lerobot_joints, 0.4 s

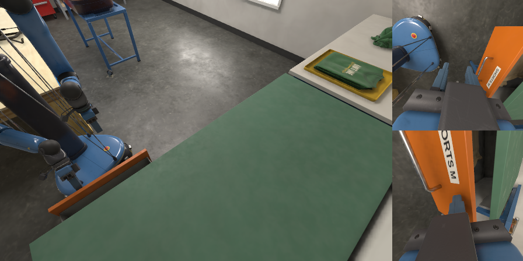R joints -16 -4 91 -33 -51 -41, 547 -181 167, 69 -25 -68, 64 -23 73, 0. L joints -22 3 114 -1 -112 93, 429 75 271, 10 -3 -99, 94 -33 10, 42. Torso joints 652. Base. Camera 1161 -157 970, -32 52 -79, 86 51 -2
{"right_j1.pos": -15.9, "right_j2.pos": -4.0, "right_j3.pos": 90.6, "right_j4.pos": -33.4, "right_j5.pos": -50.6, "right_j6.pos": -41.4, "right_grip.pos": 0, "left_j1.pos": -22.3, "left_j2.pos": 2.8, "left_j3.pos": 114.5, "left_j4.pos": -0.6, "left_j5.pos": -111.5, "left_j6.pos": 92.6, "left_grip.pos": 44, "t1.pos": 652.2, "forward.pos": 0.0, "left.pos": 0.0, "turn_left.pos": 0.0}

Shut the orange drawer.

{"right_j1.pos": -12.8, "right_j2.pos": 0.2, "right_j3.pos": 85.3, "right_j4.pos": -32.6, "right_j5.pos": -47.4, "right_j6.pos": -43.5, "right_grip.pos": 0, "left_j1.pos": -22.3, "left_j2.pos": 2.9, "left_j3.pos": 114.3, "left_j4.pos": -0.5, "left_j5.pos": -111.5, "left_j6.pos": 92.6, "left_grip.pos": 44, "t1.pos": 652.1, "forward.pos": 0.0, "left.pos": 0.0, "turn_left.pos": 0.0}
